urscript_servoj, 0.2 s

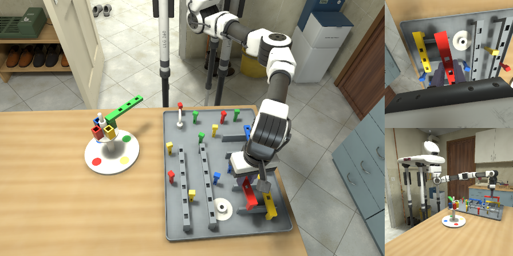R joints -36 98 89 63 83 94 146, 886 50 140, 1 0 -100, 12 -99 1, 21. Torso joints 659. Base. Camera 1188 -163 761, -62 10 -78, 10 99 5
servoj([-0.6297, 1.7100, 1.5514, 1.0915, 1.4545, 1.6446, 2.5493])
rq_move(207)
set_torso([0.659])
set_base([0.000, 0.000, 0.0000])

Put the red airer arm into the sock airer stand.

servoj([-0.6103, 1.7615, 1.5275, 1.1164, 1.4173, 1.6850, 2.3319])
rq_move(255)
set_base([0.000, 0.000, -0.0001])
